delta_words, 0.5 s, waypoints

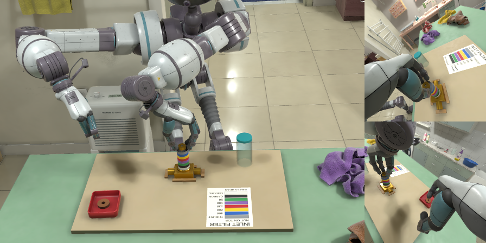R -360 902 1366, 21 97 8, 37 -1 -93, 30, tips 24 24 133, 25 93 135, 8 54 93. L -75 959 1352, 0 100 1, -98 0 -20, 24, tips 21 -36 153, 34 -81 154, 9 -80 154. Camera 1103, -4 54 84, 100 8 0

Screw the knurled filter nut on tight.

R right 1 tipaway 0 open 1t500500500i500500500m500500499 L up 3 ccw 8 close 4t500502500i500506500m500505500
